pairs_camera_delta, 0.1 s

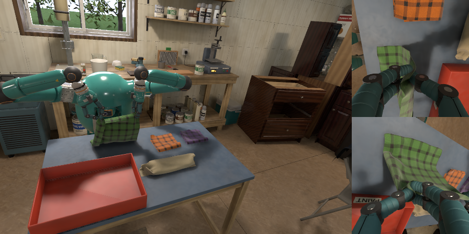R -392 3 972, 25 81 54, 66 -55 51, 0, tips 0 -4 142, 12 8 145, -12 8 145. L -213 -4 1052, -17 92 36, 42 39 -82, 0, tips 0 3 143, 12 -4 144, -12 -6 145. Base. Camera 689, 11 -88 -46

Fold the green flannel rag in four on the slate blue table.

R: position x=+7 y=+24 z=-8 rotation rx=+0.0 ry=+0.1 rz=-0.1 thumb thumb_x=+0 thumb_y=+15 thumb_z=-8 index index_x=+0 index_y=-15 index_z=-7 middle middle_x=+0 middle_y=-13 middle_z=-6 | L: position x=+6 y=+25 z=-8 rotation rx=+0.2 ry=-0.1 rz=+0.0 thumb thumb_x=+0 thumb_y=-15 thumb_z=-9 index index_x=+0 index_y=+11 index_z=-5 middle middle_x=+0 middle_y=+14 middle_z=-7 | base forward=+0 left=+0 turn_left=+0.0
